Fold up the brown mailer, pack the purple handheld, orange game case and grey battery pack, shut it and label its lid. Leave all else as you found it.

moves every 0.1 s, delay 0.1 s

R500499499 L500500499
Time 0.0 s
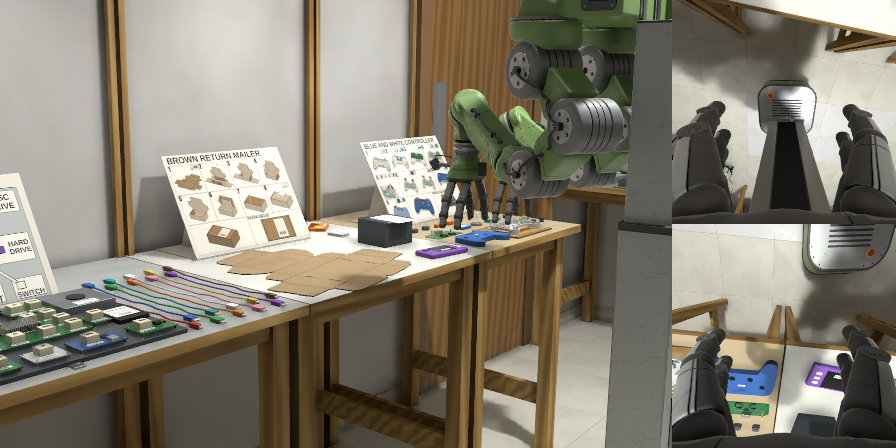C510 R621597817500600500444500417126t518426647i518574647m482574647r482426647e652557750 L574584730500600500556500583126t518574647i518426647m482426647r482574647e600549663

hold
Re499506502
L501499499
hold
R501500499
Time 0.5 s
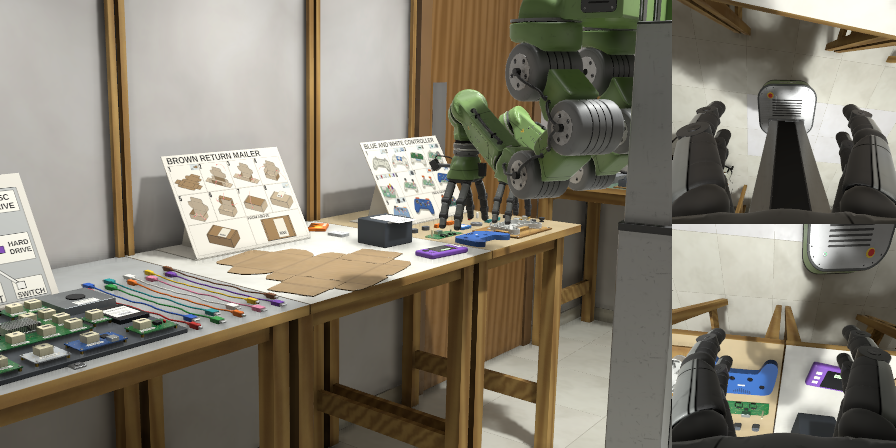C510 R621597817500600500444500417126t518426647i518574647m482574647r482426647e652558751 L574585730500600500556500583126t518574647i518426647m482426647r482574647e599550663

hold
hold
hold
B501506497
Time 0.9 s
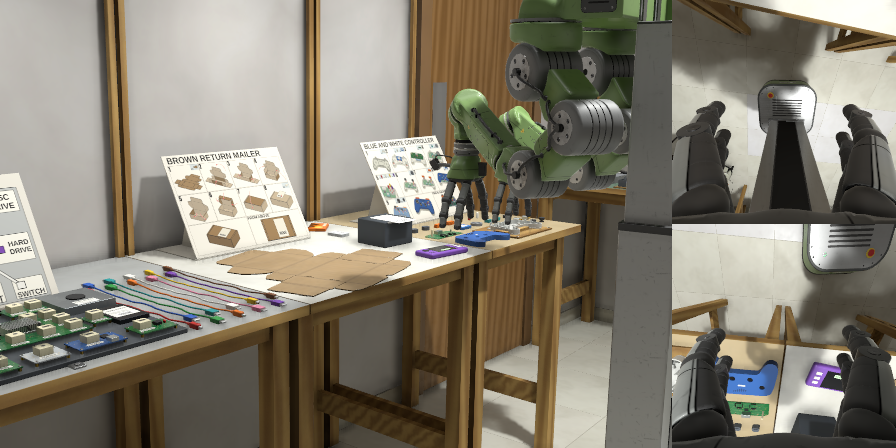C510 R621597817500600500444500417126t518426647i518574647m482574647r482426647e652558751 L574584730500600500556500583126t518574647i518426647m482426647r482574647e599550663

B502518492
B503532485
B504545480
B506554476
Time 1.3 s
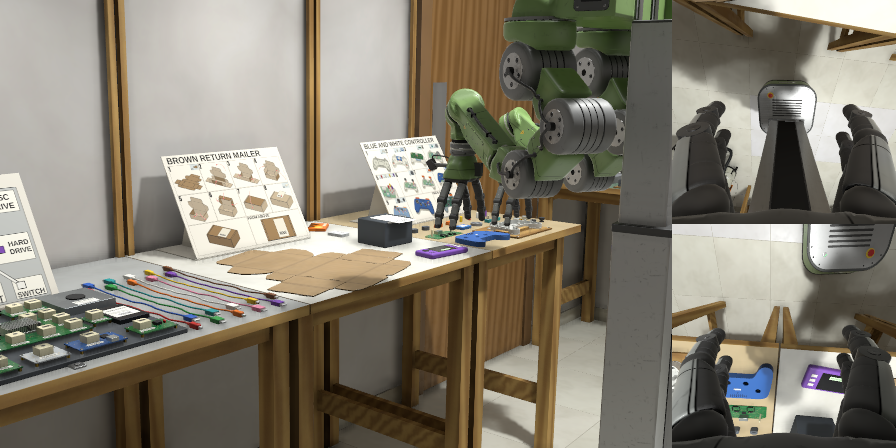C510 R620598812500600499441499419126t518426647i518574647m482574647r482426647e649558745 L570584726500600499559501581126t518574647i518426647m482426647r482574647e594550658

B507558474
B507557474
B506551476
B505542480
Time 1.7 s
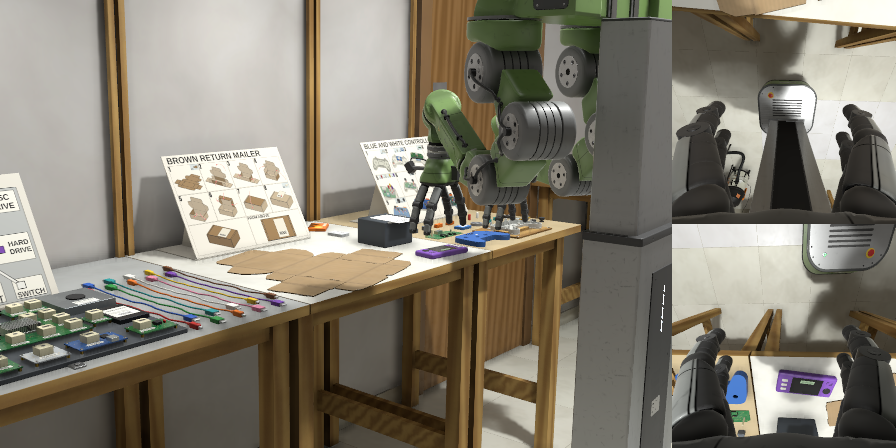C510 R611597793500600500435500424126t518426647i518574647m482574647r482426647e637558727 L556584711500600500565500576126t518574647i518426647m482426647r482574647e576550644

B503529486
B501515493
hold
hold
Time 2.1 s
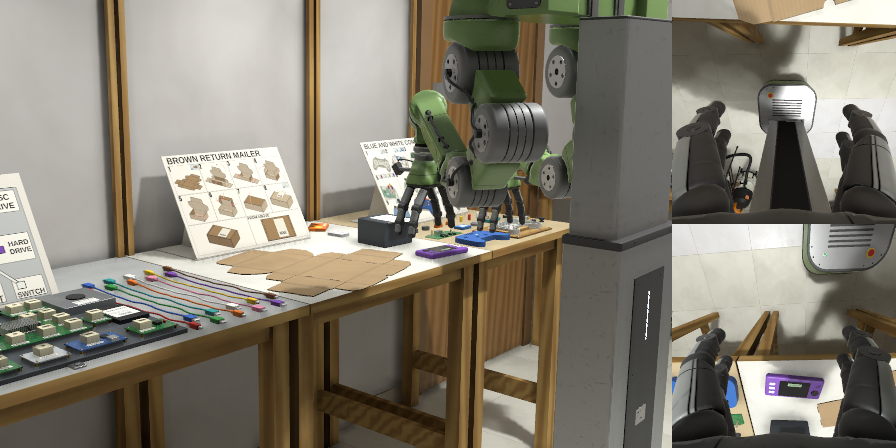C510 R608597786500600500433500426126t518426647i518574647m482574647r482426647e630558717 L549584706500600500567500574126t518574647i518426647m482426647r482574647e565550637

hold
hold
hold
R488499506501491501500e497496508 L490502504501490499500
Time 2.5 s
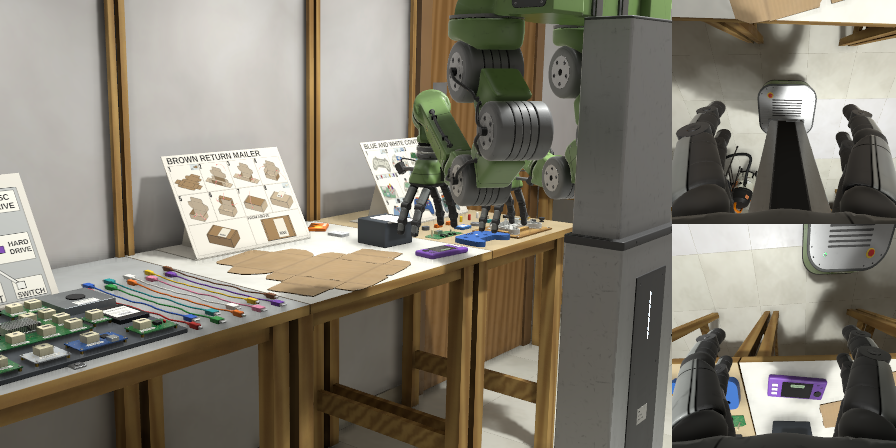C510 R609598788500600500433500426126t518426647i518574647m482574647r482426647e630558717 L551584708500600500567500574126t518574647i518426647m482426647r482574647e566550637

R476501516501480503500e493495518 L482503513500478499500
R464503524500470504500 L474502522499466498500
R455504528501464505500 L469501527498458498500
R449504526501462506500 L465502529498455498500
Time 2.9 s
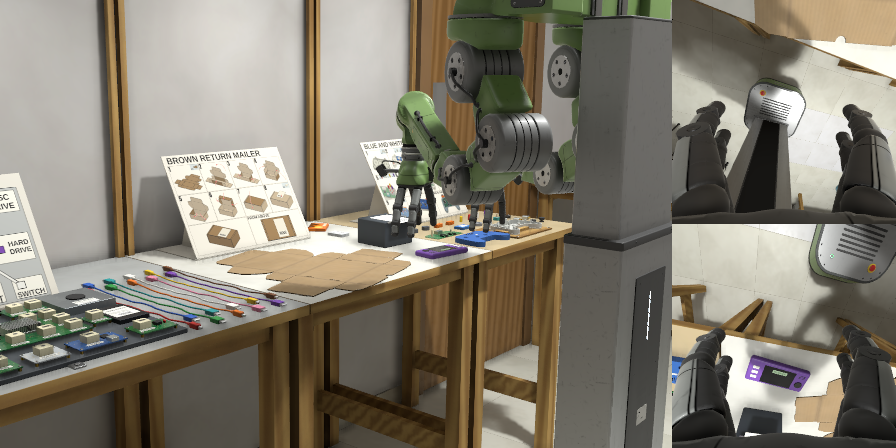C510 R597598794496600499460498408126t518426647i518574647m482574647r482426647e627556724 L542585714503600499536500593126t518574647i518426647m482426647r482574647e563550644

R445503520501461506500 L464503527499454498500
R444502514501462506500 L463504524499454498500
R443501509501463507500 L463504523499454498500e478501528
R442501505499465506500 L463505522499454498500
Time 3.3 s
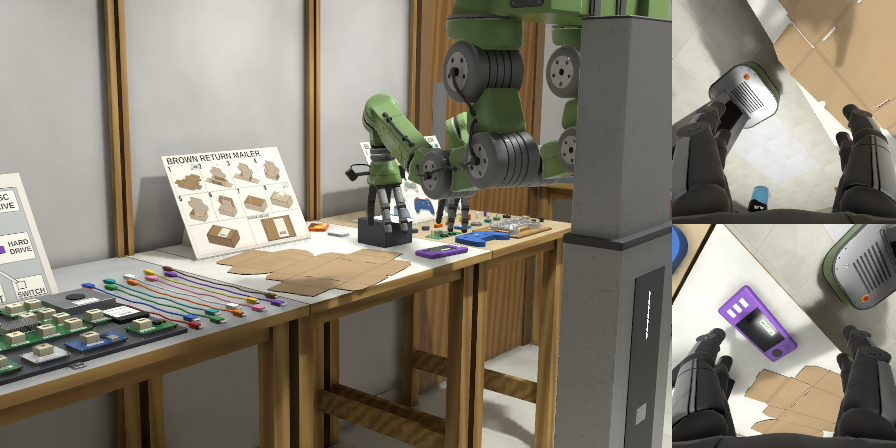C510 R574601803490599495515496401126t518426647i518574647m482574647r482426647e618554738 L527587726507600498470504595126t518574647i518426647m482426647r482574647e555549659

R442502502498466505500 L464506522500454499500e477499523
R442502499498467505500 L463506521500454499500
R442503495498469505500 L463507520501454499500
R441502492498470504500 L463507518503455499500
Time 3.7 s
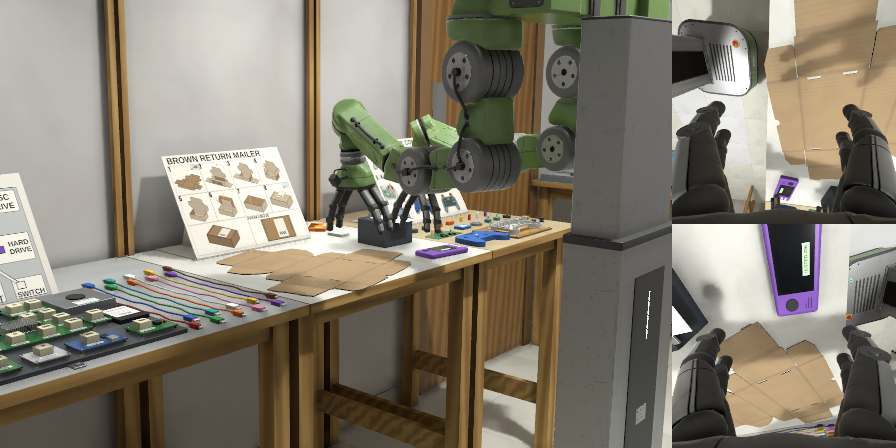C510 R550602804489598485560495420126t518426647i518574647m482574647r482426647e604548750 L511590736510599502417507555126t518574647i518426647m482426647r482574647e545549670

R443502490498471504500 L463508517504455500500e480507511
R453501490498477504500 L463508516503455500500
R466500491499483504500 L464509515503454499500
R482498495500491503500 L464509515504455500500
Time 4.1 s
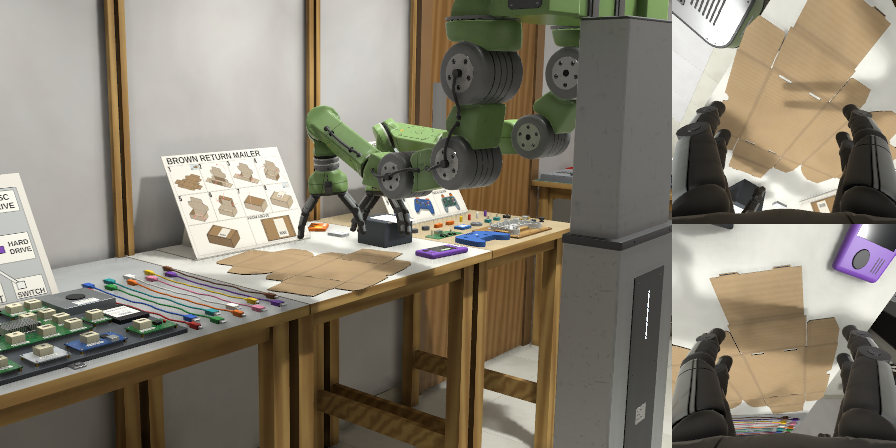C510 R528604800492597477585495448126t518426647i518574647m482574647r482426647e588539758 L495594744507599510401508493126t518574647i518426647m482426647r482574647e536552677

L464510514504455500500
R500499499 L463510513503455500500
R501499499 L464510512503456500500
L470509510503463500500
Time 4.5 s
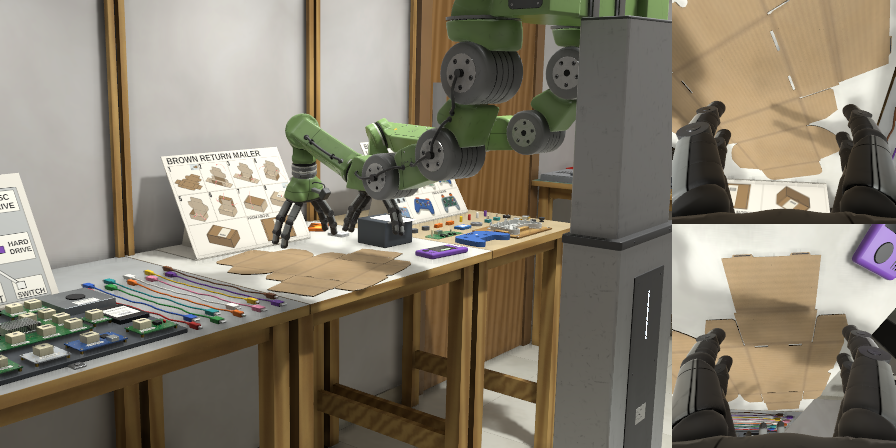C510 R525604800492597477588496453126t518426647i518574647m482574647r482426647e584537759 L479598751500599516426510434126t518574647i518426647m482426647r482574647e529553682

L478507506503473500500
L489503503502485501500
hold
L501499499
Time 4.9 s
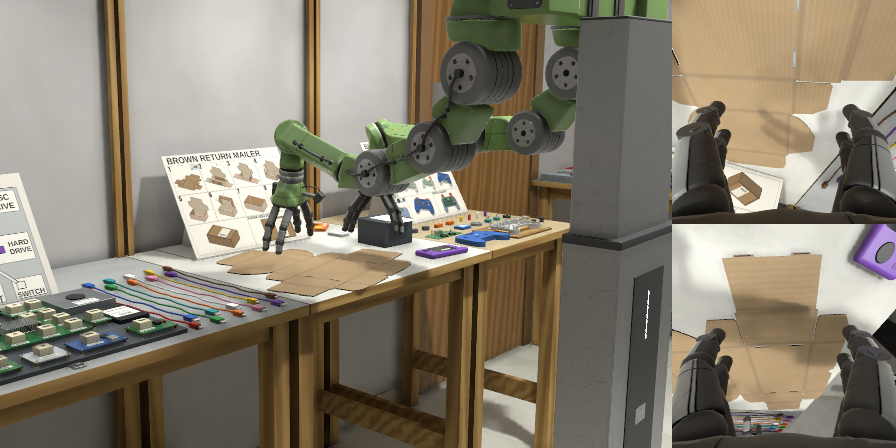C510 R525604800492597477588497453126t518426647i518574647m482574647r482426647e584537759 L471601754494598517452512413126t518574647i518426647m482426647r482574647e525551684

hold
hold
hold
L501499499
R502499498 L502498499
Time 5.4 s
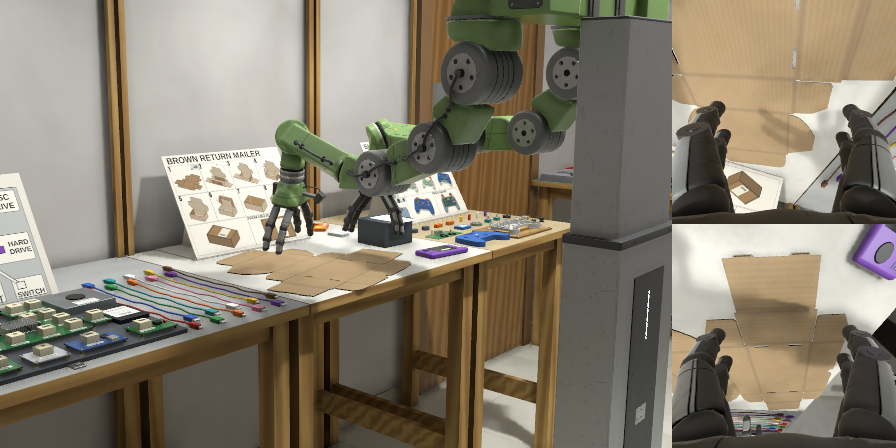C510 R525604800492597477588497453126t518426647i518574647m482574647r482426647e584537759 L471601754494598517452512413126t518574647i518426647m482426647r482574647e525552684

hold
hold
hold
hold
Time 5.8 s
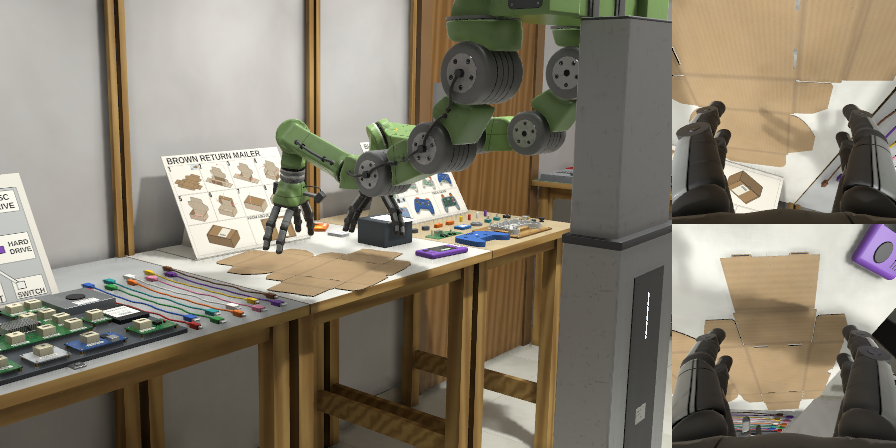C510 R525604800491597477588497453126t518426647i518574647m482574647r482426647e585537758 L471601754494598518452512413126t518574647i518426647m482426647r482574647e525552684

Rt500488494i500512494m500513494r500487494
Rm500518490r500482490
Rt500492496m500518490r500482490
Rm500516489r500484489
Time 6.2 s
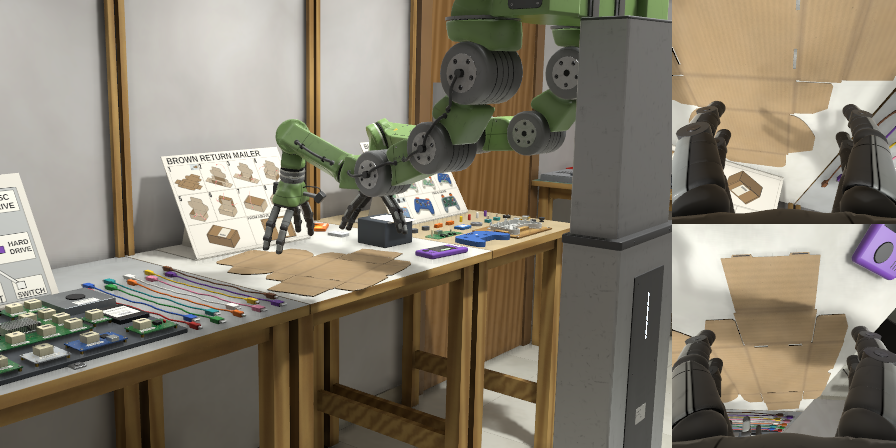C510 R525604800492597477588497453126t518416642i518584642m482587640r482413640e585537759 L471601754494598517452512413126t518574647i518426647m482426647r482574647e525552684

Rm500511492r500489492
hold
hold
hold
hold
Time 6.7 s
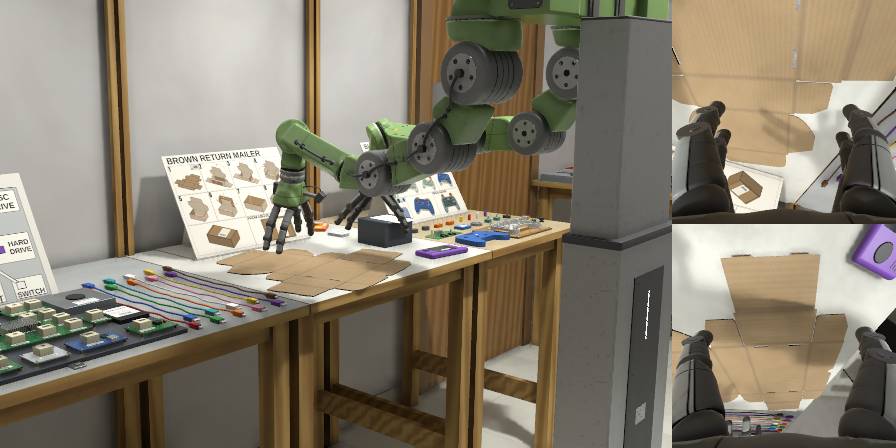C510 R525604800492597477588497453126t518415641i518585641m482601631r482399631e585537759 L471601754494598517452512413126t518574647i518426647m482426647r482574647e525552684

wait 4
R500511497 L499512497
R498524496 L497525496
R497533496 L496533495
R496532497 L496532496
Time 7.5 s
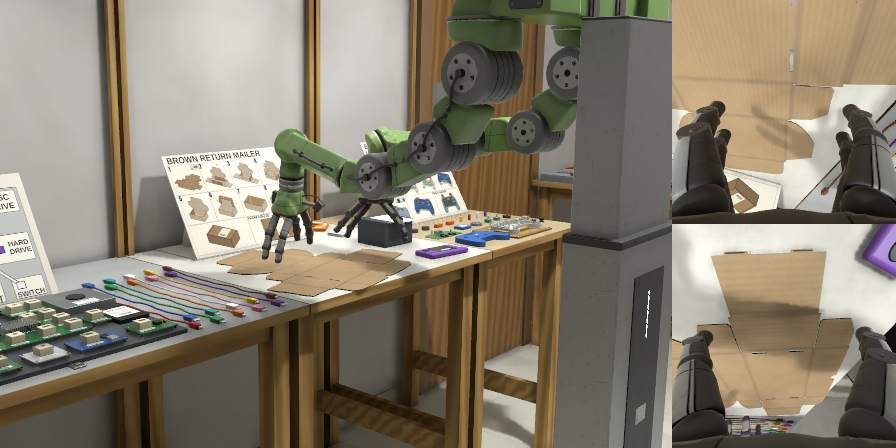C510 R524610799492597477588496453126t518415641i518585641m482601631r482399631e584539759 L470608753494598517452512413126t518574647i518426647m482426647r482574647e525553684

R499526496 L498526497
R501516496 L501517498
R503507495 L505508499
R505502493 L507502499
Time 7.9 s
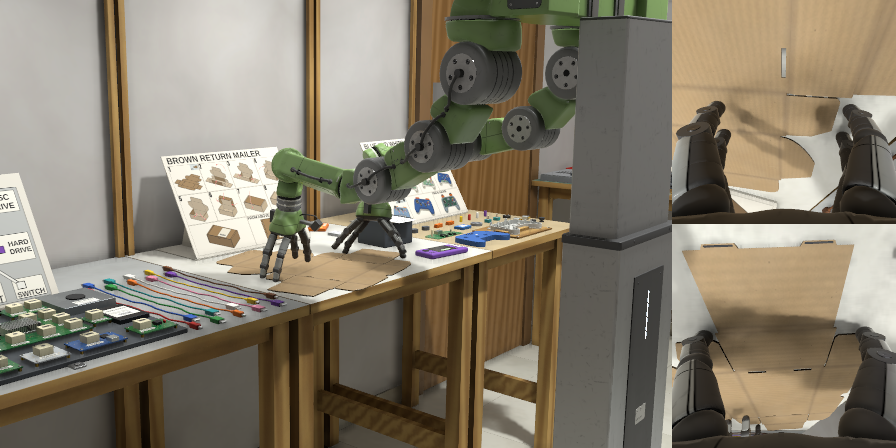C510 R523620798492597477588496453126t518415641i518585641m482601631r482399631e582542759 L470618752494598517452512413126t518574646i518426647m482426647r482574647e525555683

R506501492 L508501497
R506500492t500501500 L507500494
R508500489 L508500491
R511500485t500501500 L511500487t501499501
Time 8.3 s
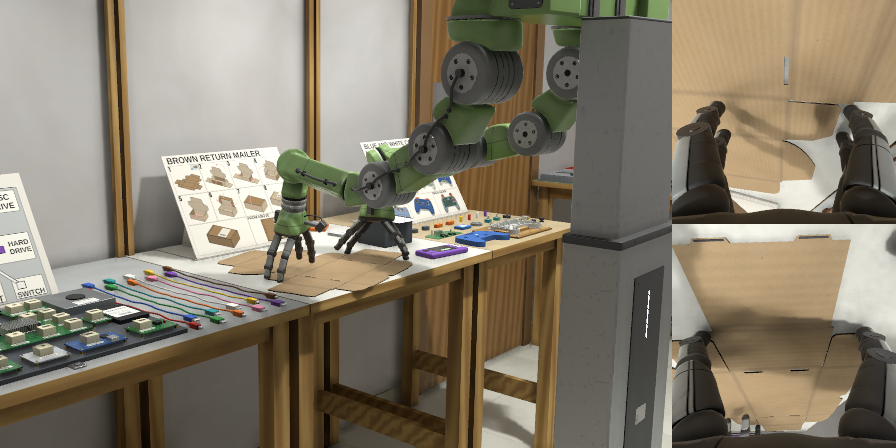C510 R525621796491597478588497453126t518413640i518585641m482601631r482399631e585545756 L472618751493598517452512413126t518575646i518426647m482426647r482574647e527557682

R514500482 L514500483
R517499480 L516500481500501500500t501498501
R519499477499501499500 L517501480
R520500476499502499500t500501500 L517501480500502499500
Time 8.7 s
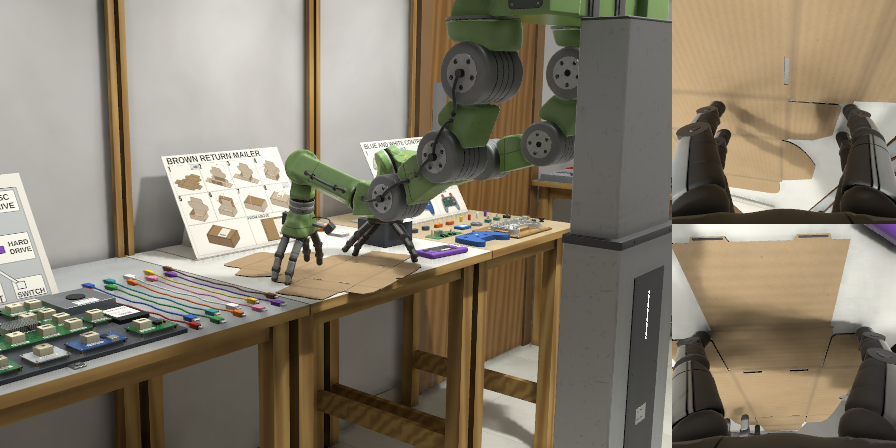C510 R531620788491597478588497452126t518413639i518585641m482601631r482399631e591552749 L478618744493598517451512414126t519574647i518426647m482426647r482574647e532563676

R522500474499503499500 L517501481500504499500t500499500
R524500473499505499500 L516501483500506499500
R526500472500507499500 L515501487500507499500
R526500472500509499500t500501500 L513500490501508499500t501499500
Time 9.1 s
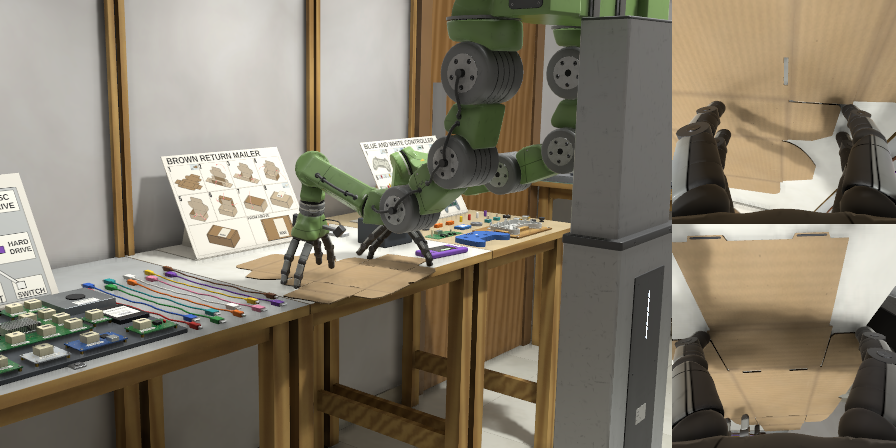C510 R540620778490597478585497447126t518413639i518585641m482601631r482399631e601558739 L484618737495598517445511417126t518573647i518426647m482426647r482574647e537568669

R525500474499510500500t500501500 L511500493501510500500
R522500477499510500500t500501500 L509501496500510500500
R517500482499508499500t500500501 L508501499500508499500
R511500487499505499500t500501500 L505500500500505499500t501500500
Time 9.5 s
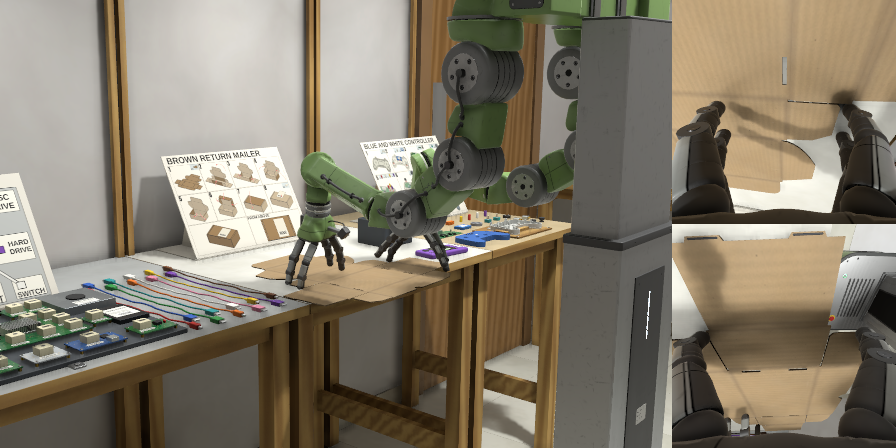C510 R550620767486597480576498435126t518413638i518585641m482601631r482399631e613564728 L488618735497598518434511425126t519574646i518426647m482426647r482574647e540570666

R505500493t500501500 L503500500501503499500t500499500
R502499498t500501500 L501499500
R501494503 L499491499
R500489507 L501483498500500500500
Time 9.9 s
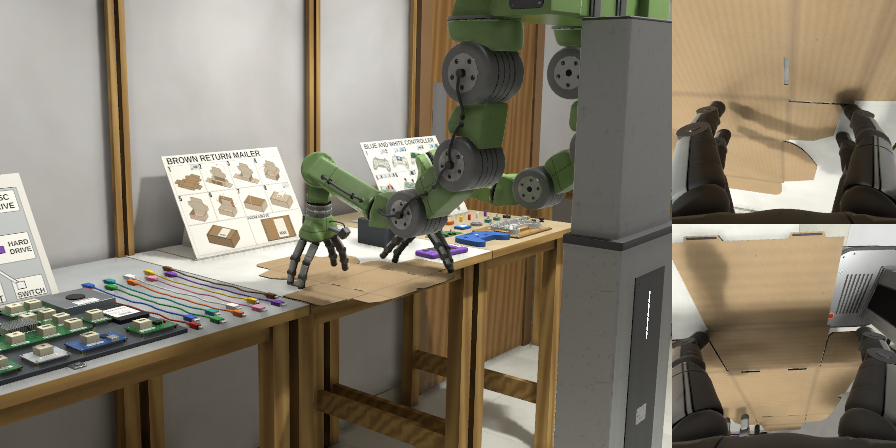C510 R552620765486597480574497433126t518413638i518585641m482601631r482399631e616565724 L489618735499598518432512428126t519574646i518426647m482426647r482574647e540570666

R500488507501500504500e502494501 L515486490497500500500e499498501
R501491505502500509500 L531496482493499499500
R502494503502500510500 L541502477492499499500t500501500
R503496502501500508500 L543504476491500499500
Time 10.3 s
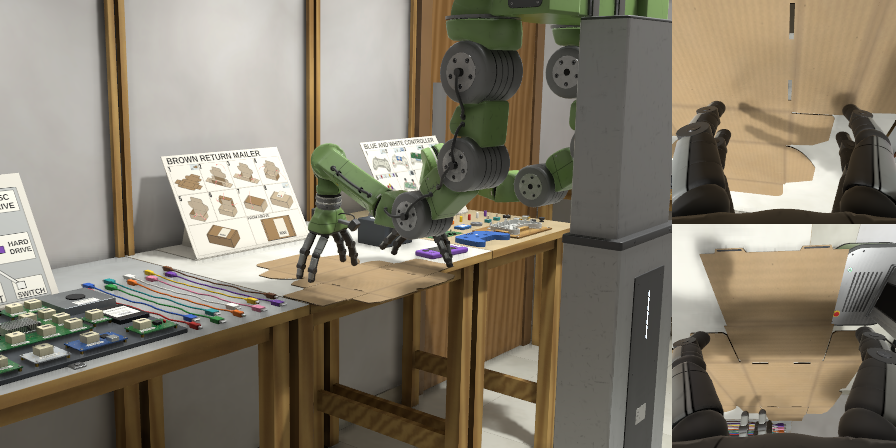C510 R551616768479596482574504433126t518413638i518585641m482601631r482399631e618563724 L497614730499599512432508427126t519573646i518426647m482426647r482574647e543570664

L539505478491500499500
L533507482492500499500
R499499500 L521510488495500499500
L511512494
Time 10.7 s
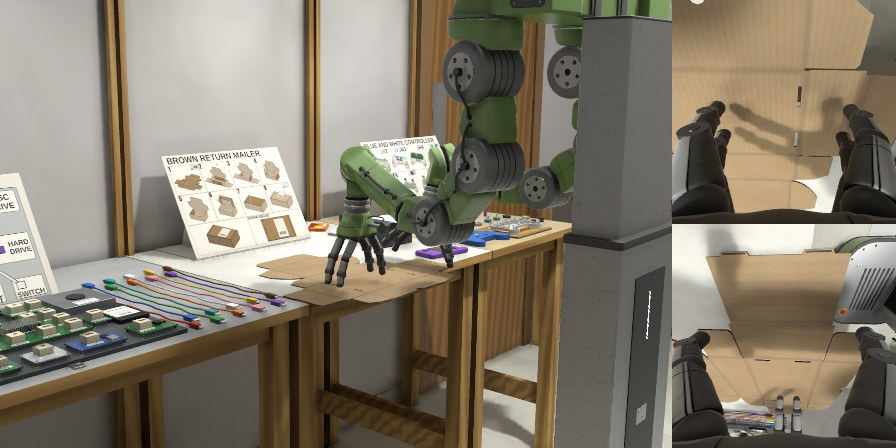C510 R552615769474595482574508433126t518413638i518585641m482601631r482399631e620565723 L512616721499600501432500427126t519574646i518426647m482426647r482574647e552572657

R500499499501500501500 L504513497499500499500
L502512499
L501507499
hold
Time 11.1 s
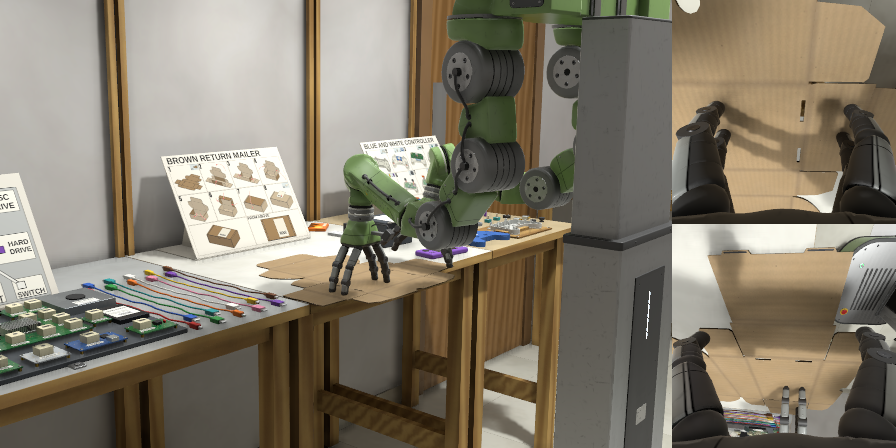C510 R552615769473595483574509433126t518413638i518585641m482601631r482399631e620565723 L514620720500600500432500426126t519575646i518426646m482426646r482575646e554574656

Lt499499501
Lt499498501
hold
Lr500498501
R500500500
R499500501
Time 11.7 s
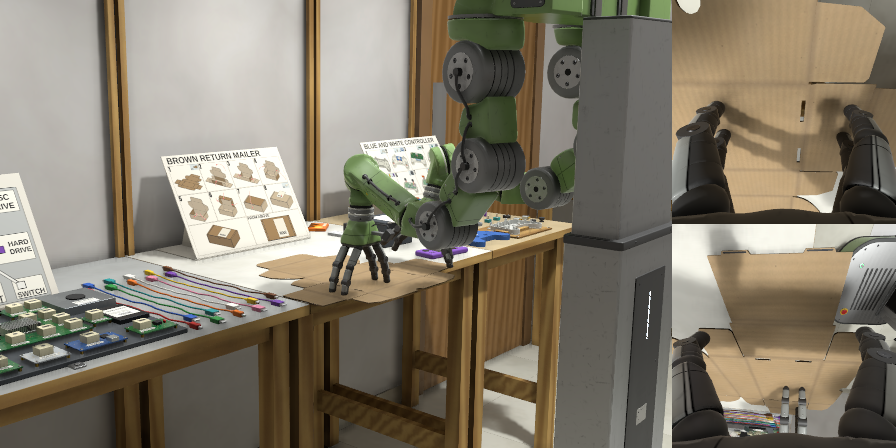C510 R552615769473595483574509433126t518413638i518585641m482601631r482399631e620565723 L514620720500600500432500426126t518575646i518426646m482426646r482575646e554574656

Lt500497501
Lr500498501
hold
hold
R500504499501500501500 L501505498502500502500t500497502
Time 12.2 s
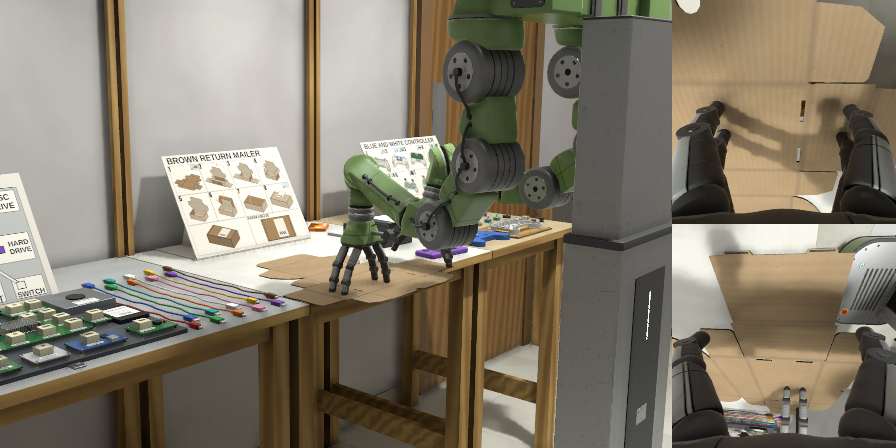C510 R551615769473595483574509433126t518413638i518585641m482601631r482399631e620565723 L514620720500600500432500426126t519575646i518426646m482426646r482575646e554574656

R499509500502500502500 L502505497505500505500i500501501r500497501
R499513500502500503500 L502505497507500508500
R498513501503500504500 L502505497508500508500
R499512500503500503500 L502505498506500506500t499497501m500501501
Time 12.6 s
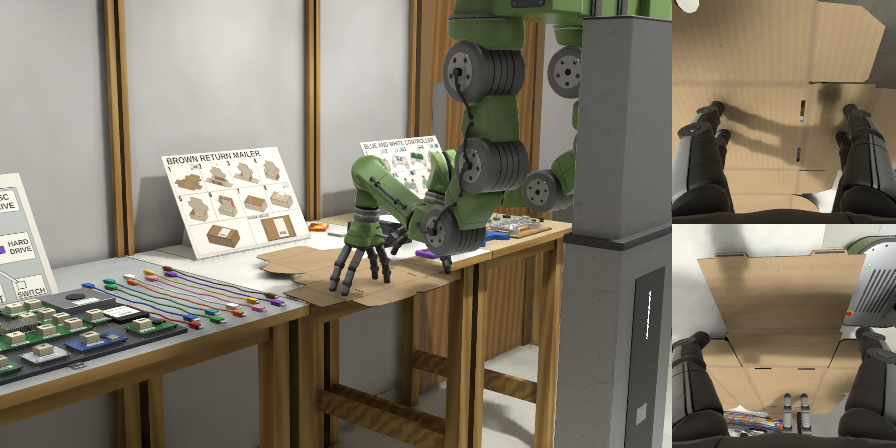C510 R551620769470594485574513434126t518413638i518585641m482601631r482399631e621566722 L514620720491599507432500426126t519574647i518425647m482426646r482574647e557576652

R499510500502500502500 L501505498504500504500
R497507498501500502500 L501505499503500502500
R496503496 Li500502500
R495500494 Lt500496501
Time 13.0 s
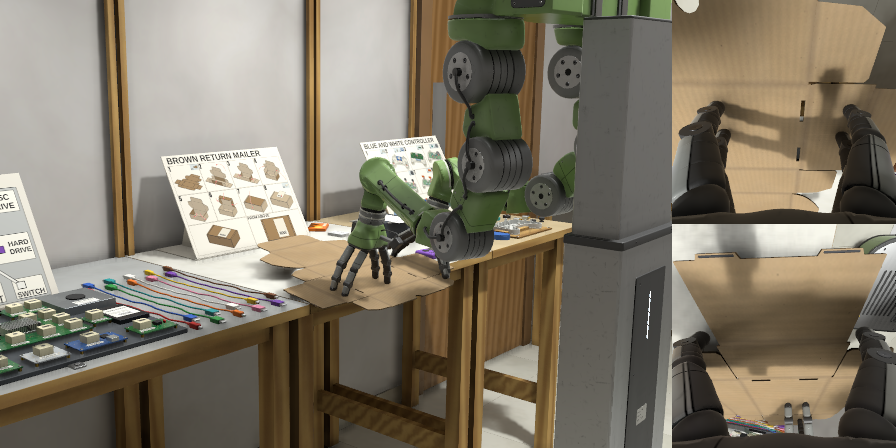C510 R550623769467594487573517434126t518413638i518585641m482601631r482399631e622568720 L514620720486598513432500426126t518575647i518426647m482426647r482574647e560578647

R495498494 L500506499500500500500t500496501m500501500
R496495495499500498500 L499506499499500499500
R498492496497500497500 L499505500497500497500r500499501
R497491496495500495500i500500501 L499505500495500494500t500495501m500501500
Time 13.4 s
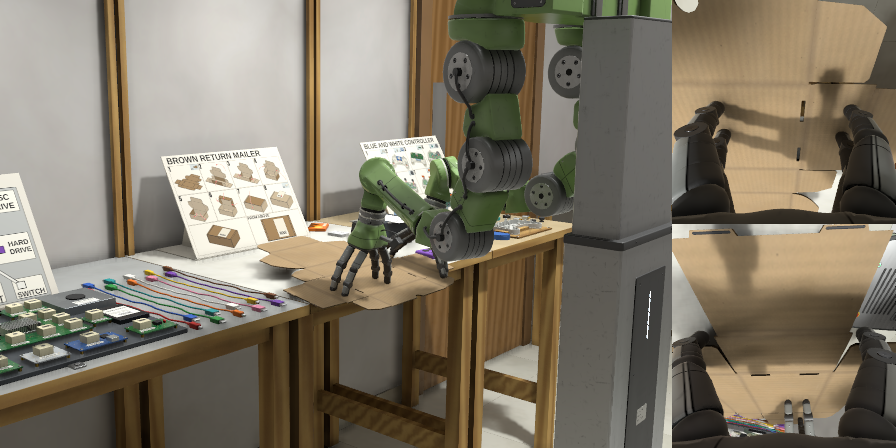C510 R549622767469594487573515434126t519413638i518586641m482601631r482399631e622568720 L514620720487598512433500426126t518575646i518425646m482426647r482574647e560578647

R495489495494500493500t499500500i500499502 L499505500494500492500i500502501
R491489493494500493500 L498505500493500492500
R489488490494500493500i500497502 L499505500493500492500t500495502r500498500
R487486487i500500499
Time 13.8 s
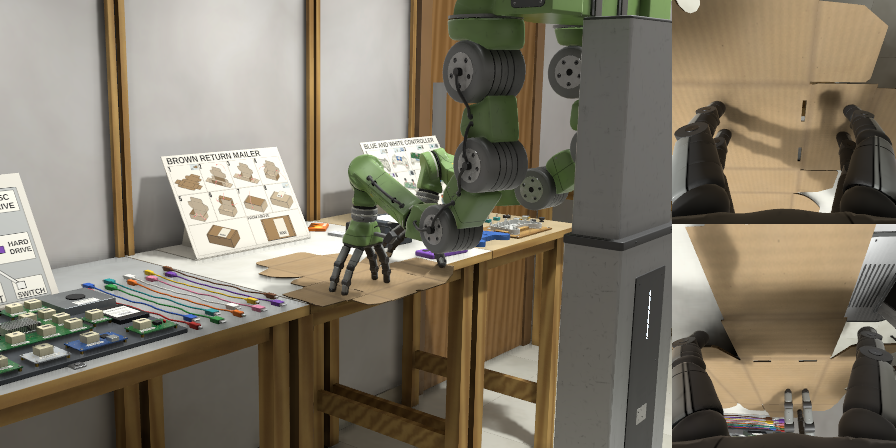C510 R547618766477595479574503433126t519412638i518587641m482601631r482399631e617565724 L514620720497600503432500426126t518574646i518426646m482427647r482575647e555575654

R487484485498500498500 Li500501501r500497501
R487484483i500500499 L501505498t500495502
R487486484i500498500
R486490484i500497501 Lt500496502r500497501
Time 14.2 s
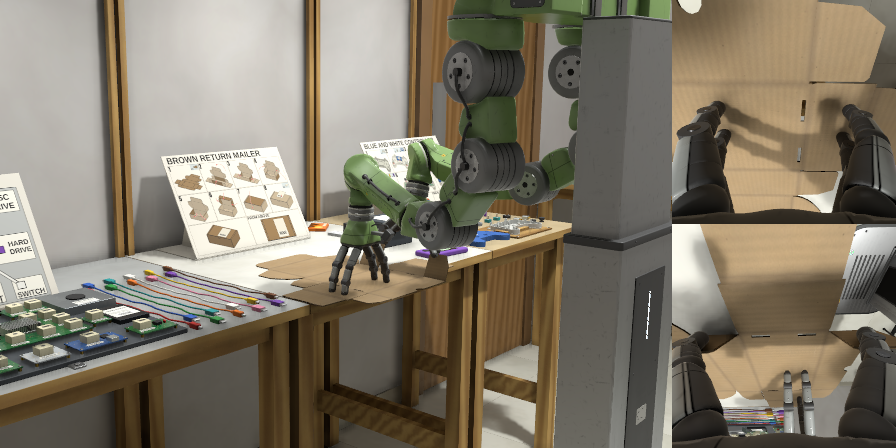C510 R542612760480595477574499433126t519412638i518586641m482601631r482399631e613562726 L514620720500600500432500426126t518573646i518426647m482426646r482574646e554574656

R485494484i500497501 Lr500497501
R485499483
R486503483i500500502 L501505498500500499500
R487508485
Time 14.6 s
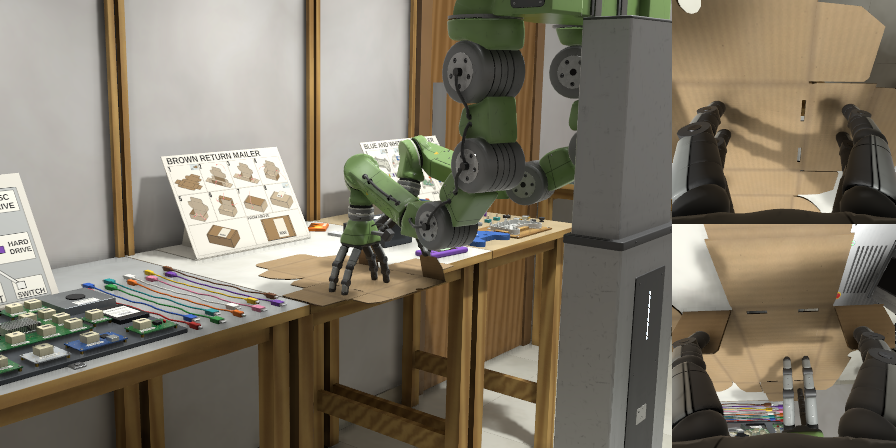C510 R535610753480595477574499433126t519413638i518584641m482601631r482399631e611562725 L514620720499600500432500426126t518573647i518426647m482426646r482574646e554574656

R488512486 Lt500497501r500497501
R491515489
R493515491
R496513494
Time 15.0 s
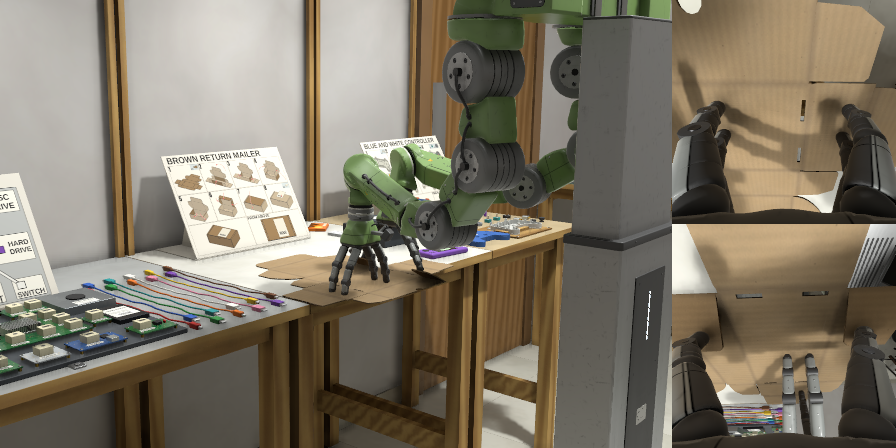C510 R531615748480595477574499433126t518413638i518585642m482601631r482399631e609564724 L514620720500600500432500426126t518573647i518426647m482426646r482574646e553574656

R497511496 Lt500498501
R499506498
R500503499 Li500501500
Ri500507495
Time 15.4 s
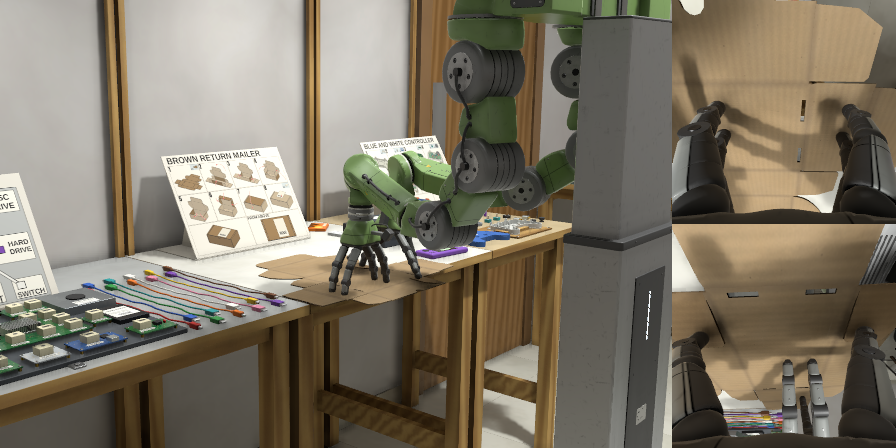C510 R530619747480595477574499433126t518412638i518586642m482601631r482399631e609565723 L514620720500600500432500426126t518573647i518426647m482426646r482574646e553574656

Lm500500501
R500499499i500505497
R501488500i500499500
R502475501i500497502
R504464503 Lt500498501i500501501
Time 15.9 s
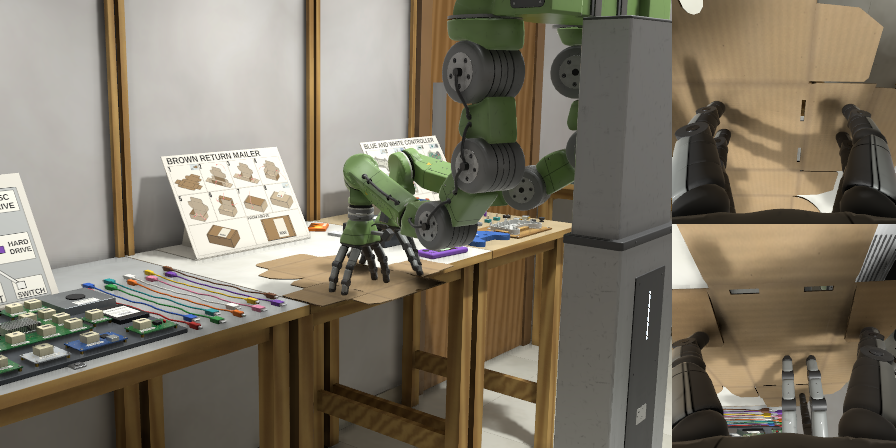C510 R530616747480595477574499433126t518413638i518589640m482601631r482399631e609565723 L514620720500600500432500426126t519573647i518426646m482426647r482574646e553574656

R506461504500503499500 L501504498m500501500r500497502
R507472503500517496500 L499494496t499499501
R508486502500533492500t500505503i500495503m500490507r500510507 L495484492500502499500
R509495502500541490500t500509506i500491504m500483512r500517512 L488479489501515498500t500501500r500499500
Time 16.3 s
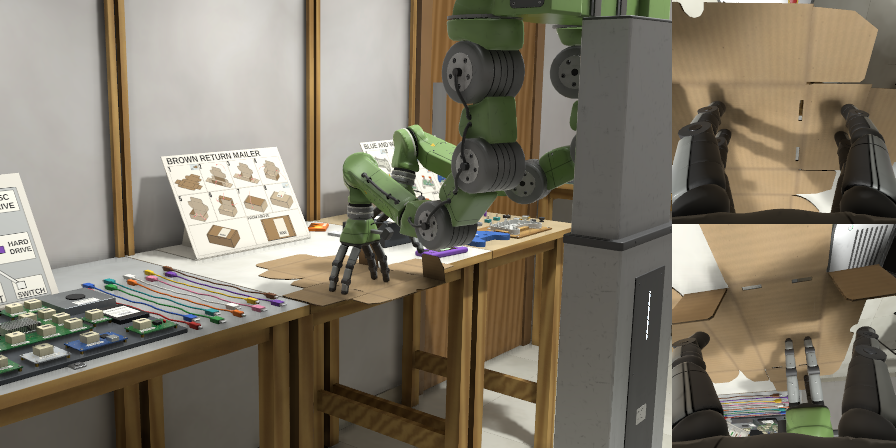C510 R532603748479596480562497421126t518413638i518586642m482600631r482400631e609561723 L513619719500600500432500427126t518572648i518427647m482427647r482572648e553574656

R510497501501543490500t500509506i500491504m500481512r500519512 L483481485502530496500t501501499i500499500r500502499
R511499501501543490500t500507505i500493502m500485509r500515509 L480486483503539494500
R511499502501543490500t500505503m500489505r500511505 L478489483503542494500t500501499m500499499r500502499
R510500503501543490500 L478492484504543495500
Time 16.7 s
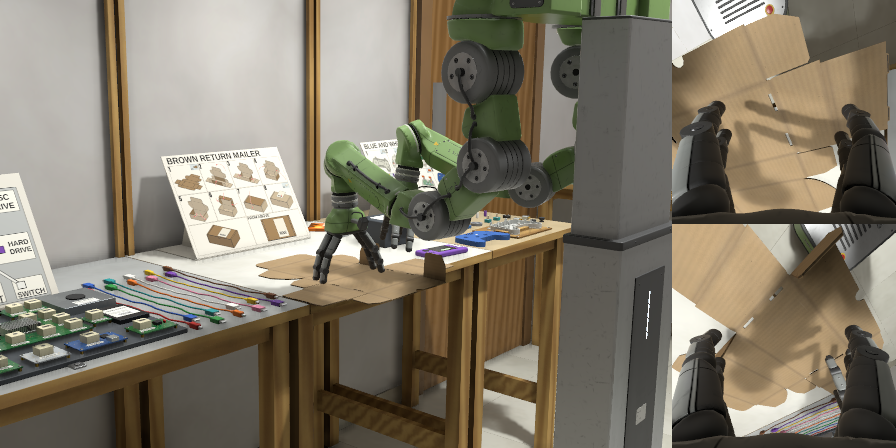C510 R537602750485599493502493400126t518423645i518575646m482580644r482420644e611563721 L506611713508600502407508463126t519573647i518426647m482427647r482573647e550569655

R509501503501543490500i500499500m500496501r500504501 L480495486505542496500
R509503502500541490500 L486498489510539501500
R508508501500537491500 L492501492516536504500
R504522498500522495500e498505500 L495504493519534505500
